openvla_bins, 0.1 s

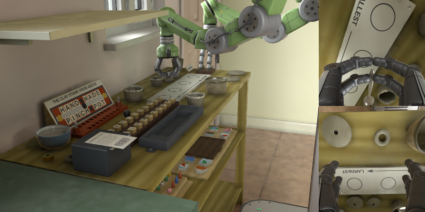R 235 -200 1731, 3 95 31, -40 30 -87, 126, tips 18 -74 147, 18 74 147, -18 74 147, -18 -74 147. L 39 -124 1606, 4 94 33, -100 4 1, 0, tips 18 7 130, 18 -6 130, -18 -10 130, -18 10 130. Base. Camera 453, -3 -95 -31

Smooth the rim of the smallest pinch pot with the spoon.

128 128 128 128 128 128 255 128 128 128 128 128 128 128 128 128 128 128 128 122 128 134 128 116 124 0 128 128 128 128 128 128 128 128 128 128 128 128 128 128 128
